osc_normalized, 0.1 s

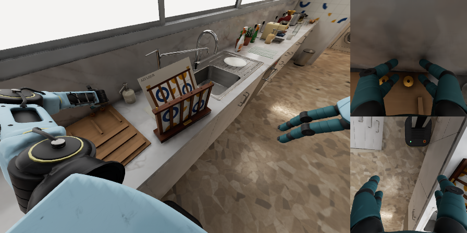R 380 -158 1307, 0 0 -100, 0 100 0, 112, tips 19 -66 131, 19 66 131, -19 66 131, -19 -66 131. L 354 790 1007, 16 77 -62, 98 -19 0, 41, tips 18 29 131, 19 -29 131, -19 -28 131, -19 29 131. Base. Head 32 49. Camera 119 43 1534, 56 34 -75, 52 -85 0

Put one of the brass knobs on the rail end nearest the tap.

[0.000, 0.000, 0.000, 0.000, 0.000, 0.000, -1.00, 0.000, 0.000, 0.000, 0.000, 0.000, 0.000, 0.000, 0.000, 0.000, 0.000, 0.000, 0.000, 0.001, 0.002, -0.004, 0.000, 0.000, 0.000, 0.27, 0.000, 0.000, 0.000, 0.000, 0.000, 0.000, 0.000, 0.000, 0.000, 0.000, 0.000, 0.000, 0.000, 0.000, 0.000, 0.000, 0.000]
